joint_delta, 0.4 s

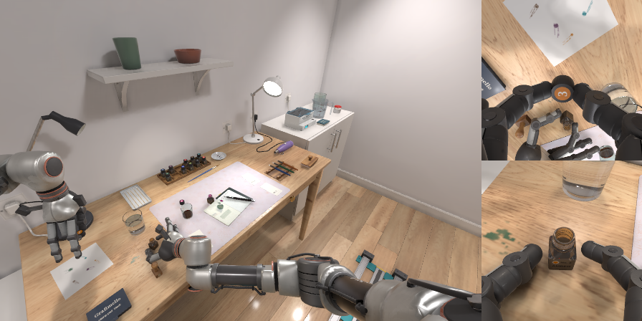R joints 36 16 -70 80 -4 -27 131, 690 41 770, 71 54 -45, 66 -74 14, 35, tips 0 -27 144, 23 93 136, 0 26 146, -23 96 135. L joints 76 23 -65 50 -112 97 11, 707 220 914, 0 0 -100, 98 -21 0, 15, tips 0 18 144, 23 -78 145, 0 -15 146, -23 -78 145. Torso joints 671. Base. Camera 131 -38 1423, 76 -36 -53, -43 -90 0

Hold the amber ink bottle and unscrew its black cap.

R500500500500500500500501t500500500i500509493m500501500r500506494 L500500500500500500500485t500479491i500500500m500532483r500500500 B500500500
